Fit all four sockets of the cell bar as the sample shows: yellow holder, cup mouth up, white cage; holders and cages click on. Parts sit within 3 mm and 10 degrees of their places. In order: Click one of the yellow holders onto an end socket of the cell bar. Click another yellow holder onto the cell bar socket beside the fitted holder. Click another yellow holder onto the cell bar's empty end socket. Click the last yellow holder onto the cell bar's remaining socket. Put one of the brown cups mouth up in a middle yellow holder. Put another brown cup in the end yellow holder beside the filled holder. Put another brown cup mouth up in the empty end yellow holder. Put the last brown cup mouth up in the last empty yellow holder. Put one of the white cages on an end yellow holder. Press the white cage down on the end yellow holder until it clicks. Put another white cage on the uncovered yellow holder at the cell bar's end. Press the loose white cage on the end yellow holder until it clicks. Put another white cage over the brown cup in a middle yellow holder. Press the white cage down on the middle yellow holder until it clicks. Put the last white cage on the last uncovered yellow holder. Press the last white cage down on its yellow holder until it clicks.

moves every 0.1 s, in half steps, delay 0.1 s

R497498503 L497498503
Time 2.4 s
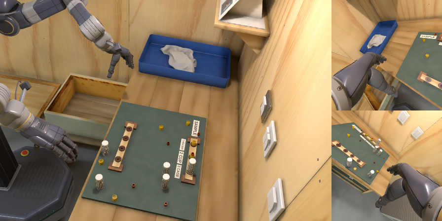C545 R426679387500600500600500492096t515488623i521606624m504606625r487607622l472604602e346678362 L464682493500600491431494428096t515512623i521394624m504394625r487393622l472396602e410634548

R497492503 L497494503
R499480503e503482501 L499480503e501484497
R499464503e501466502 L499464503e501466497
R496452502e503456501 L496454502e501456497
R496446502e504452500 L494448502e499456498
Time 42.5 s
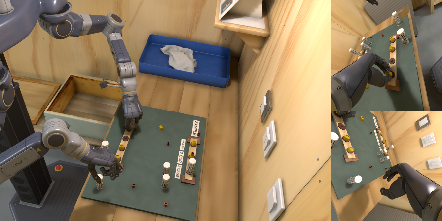C545 R463705381513594470592500539029t515525625i524569625m506569625r490540566l479539559e374688346 L475732463500600500472500596008t513465623i523443625m505441625r490457556l478459551e447671562

hold
hold
L498504501t503477491i498512495m500512494
L498508501t503475490i498513495
L497514504t503474489m500513493
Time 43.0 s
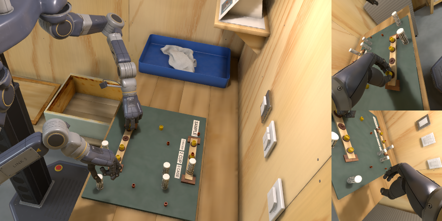C545 R463705381513594470592500539029t515525625i524569625m506569625r490540566l479539559e374688346 L475732463500600500472500596007t514465624i524444625m505441625r490457556l478459551e447671562

L498522505m500513494
L498528505
L500530504
L500532504t504473489
L498530505
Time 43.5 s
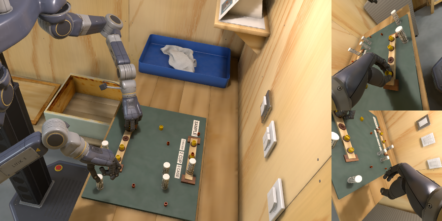C545 R462705381513594470592500539029t515525625i524569625m506569625r490540566l479539559e374688346 L475735463501600499472501596007t514465624i524445625m505441624r490457556l478459551e446673562

hold
hold
L499522503
L499514503
L500508500
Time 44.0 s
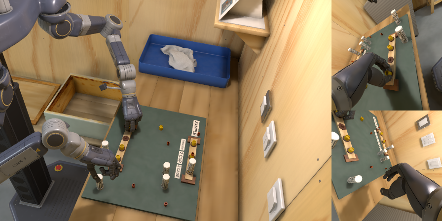C545 R462705381513594470592500539029t515525625i524569625m506569625r490540566l479539559e374688346 L475735463501600499472501596008t514466624i525445625m505441624r490457556l478459551e446673562

L500506500
L500506500
L500506500
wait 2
L498500501
hold
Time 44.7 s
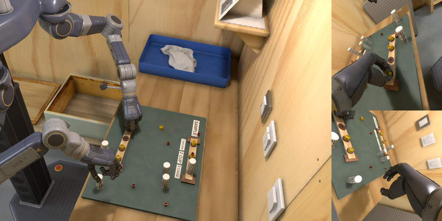C545 R463705381513594470592500539029t515525625i524569625m506569625r490540566l479539559e374688346 L475734463500600500472500596007t515465624i525445625m505441624r490457556l478459551e446673562

hold
hold
L498500501
hold
hold
hold
L498500501
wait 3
Lt502479492i497510496m500512495
L499504498t501492497i499504498m500505498
L499508498t500501500i500499500m500499500
L500508500t500501500i500498500m500498500
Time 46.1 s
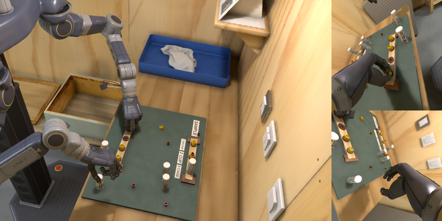C545 R463705381513594470592500539029t515525625i524569625m506569625r490540566l479539559e374688346 L475734463500600500472500596008t515465624i525444625m505440625r490457556l478459551e446673562

Lt500502500i500497500m500496500
Lt500503500i500496500m500495500
Lt500508500i501488500m501490500r500501502l501502502
Lt501508500i500487500m501493501r500502506l500502505
Lt501505500i499492500m501497500r500501504
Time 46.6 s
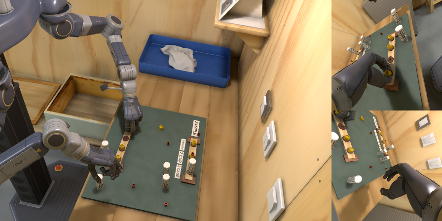C545 R463705381513594470592500539029t515525625i524569625m506569625r490540566l479539559e374688346 L475735463500600500472500596019t514470624i525438625m505434625r490457556l478459551e446673562

Li498498500r500503504
Lr500502504l501500502
Li500501500
L497498499i500501500l501500502
L498484501r500500502l500500502
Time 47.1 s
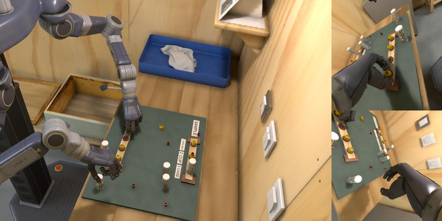C545 R463705381513594470592500539029t515525625i524569625m506569625r490540566l479539559e374688346 L475735463500600500472500596030t515475624i524430625m506431625r490461564l479461557e446673562

L503466501r500499501
L523458506r500499501l500500502
L546458509500498500500r500499501
L560468511500496500500
L565478510500494500500
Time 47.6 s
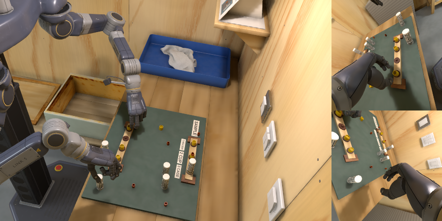C545 R463705381513594470592500539029t515525625i524569625m506569625r490540566l479539559e374688346 L481727464500600500471500596029t515475624i524431625m506431625r490460566l479461559e449669562

L553488510e516488491
L537494510500496500500e511490494
L533496507500496500500e508498493
L539498509500496500500e509500491
L551502511500496500500e513500486
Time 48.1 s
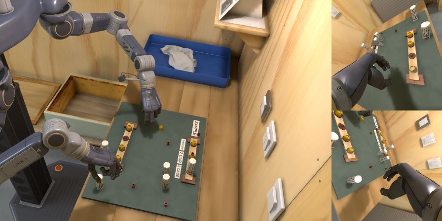C545 R463705381513594470592500539029t515525625i524569625m506569625r490540566l479539559e373688346 L495724466500600500467500595029t515475624i524431625m506431625r490460566l479461560e452666560

L566506512499494498500e517500482
L560520511499494498500e515510478
L543532508500496500500
L523532506
L505526502
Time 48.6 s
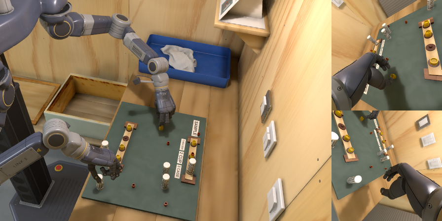C545 R463705381513594470592500539029t515525625i524569625m506569625r490540566l479539559e373688346 L510728469499600500463500593029t515475624i524431625m506431625r490460566l479461560e456668555

L498514501
L496504502
hold
hold
hold
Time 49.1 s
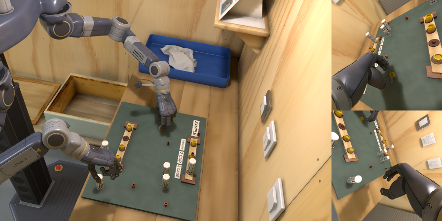C545 R463705381513594470592500539029t515525625i524569625m506569625r490540566l479539559e373688346 L511732469500600500463500593029t515475624i524431625m506431625r490460566l479461560e455670554

L498516501
L498532501
L498530501
L497520499
L497510499
